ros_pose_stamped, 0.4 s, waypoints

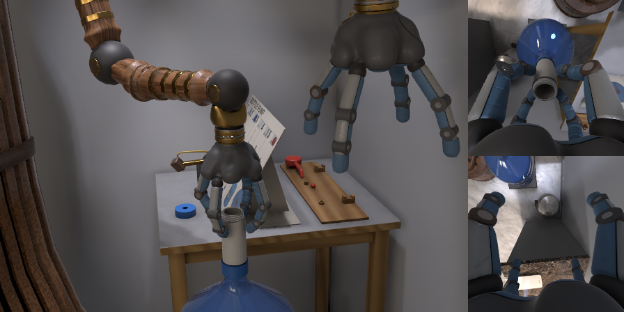R 880 -114 384, 4 8 -100, 95 -31 1, 195, tips 0 -110 179, 109 0 179, 0 109 179, -109 0 179. L 586 39 128, 0 1 -100, -99 13 0, 61, tips 0 41 179, 40 0 179, -1 -39 179, -41 0 178. Base. Camera 946 -871 605, -34 88 -32, 94 35 -3
right_pose: {position: {x: 0.8802, y: -0.1138, z: 0.3845}, orientation: {x: -0.808, y: -0.587, z: -0.039, w: 0.022}}
right_gripper: {position: 0.1954}
right_thumb: {thumb_x: 0.0000, thumb_y: -0.1096, thumb_z: 0.1789}
right_index: {index_x: 0.1094, index_y: 0.0000, index_z: 0.1790}
right_middle: {middle_x: 0.0000, middle_y: 0.1094, middle_z: 0.1790}
right_ring: {ring_x: -0.1094, ring_y: 0.0000, ring_z: 0.1790}
left_pose: {position: {x: 0.5864, y: 0.0392, z: 0.1284}, orientation: {x: -0.658, y: 0.753, z: 0.003, w: 0.001}}
left_gripper: {position: 0.0605}
left_thumb: {thumb_x: 0.0000, thumb_y: 0.0407, thumb_z: 0.1787}
left_index: {index_x: 0.0402, index_y: -0.0002, index_z: 0.1790}
left_middle: {middle_x: -0.0005, middle_y: -0.0394, middle_z: 0.1788}
left_ring: {ring_x: -0.0408, ring_y: 0.0005, ring_z: 0.1784}
base: {forward: 0.0000, left: 0.0000, turn_left: 0.000}

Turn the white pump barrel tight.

right_pose: {position: {x: 0.8800, y: -0.1138, z: 0.3847}, orientation: {x: -0.808, y: -0.587, z: -0.039, w: 0.022}}
left_pose: {position: {x: 0.5863, y: 0.0391, z: 0.1285}, orientation: {x: -0.650, y: 0.760, z: 0.003, w: 0.001}}
left_gripper: {position: 0.0482}
left_thumb: {thumb_x: 0.0000, thumb_y: 0.0333, thumb_z: 0.1787}
left_index: {index_x: 0.0329, index_y: -0.0003, index_z: 0.1791}
left_middle: {middle_x: -0.0001, middle_y: -0.0327, middle_z: 0.1789}
left_ring: {ring_x: -0.0353, ring_y: 0.0005, ring_z: 0.1785}
base: {forward: -0.0001, left: 0.0001, turn_left: 0.000}
